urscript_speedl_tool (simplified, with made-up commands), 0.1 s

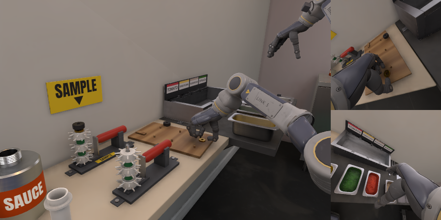R 505 35 921, 0 100 0, -61 0 79, 96, tips 15 -12 123, 21 106 124, 4 106 125, -13 107 122, -28 104 102. L 136 321 669, 2 100 3, 89 0 -45, 19, tips 17 -23 106, 17 -71 108, 6 -44 74, -10 -40 66, -22 -39 59. Base. Camera 1133, 1 30 95, 100 -2 0

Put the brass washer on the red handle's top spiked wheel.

right: speedl(in_tool([0.000, 0.000, 0.000, 0.00, 0.00, 0.00]), a=5)
right: rq_move(0)
right: set_thumb([0.000, 0.000, 0.000])
right: set_index([0.000, 0.000, 0.000])
right: set_middle([0.000, 0.000, 0.000])
right: set_ring([0.000, 0.000, 0.000])
right: set_little([0.000, 0.000, 0.000])
left: speedl(in_tool([0.003, 0.004, 0.022, 0.00, 0.00, 0.00]), a=5)
left: rq_move(202)
left: set_thumb([0.000, 0.000, 0.000])
left: set_index([0.000, 0.000, 0.000])
left: set_middle([0.000, 0.000, 0.000])
left: set_ring([0.000, 0.000, 0.000])
left: set_little([0.000, 0.000, 0.000])
set_base([0.000, 0.000, 0.00])
